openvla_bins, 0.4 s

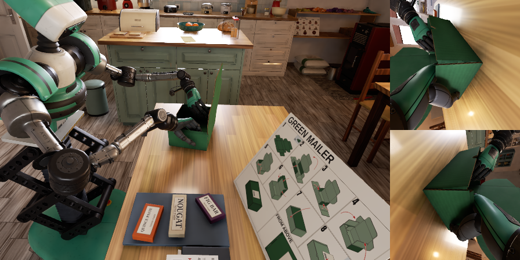R -5 49 1004, 62 73 29, 21 -51 84, 9, tips 13 35 122, 20 60 124, 4 59 124, -13 58 121, -27 61 109. L 38 -70 1207, 64 71 29, 18 -51 84, 4, tips 13 -40 123, 21 -58 123, 5 -59 124, -13 -60 121, -27 -60 110. Base. Camera 1400, 3 -85 -52

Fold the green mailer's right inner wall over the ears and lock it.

128 137 133 128 132 122 1 124 120 132 128 132 130 128 133 130 128 130 129 128 128 128 128 128 128 128 128 128 0 128 128 128 128 128 128 128 128 128 128 128 128 128 128 128 128 128 128
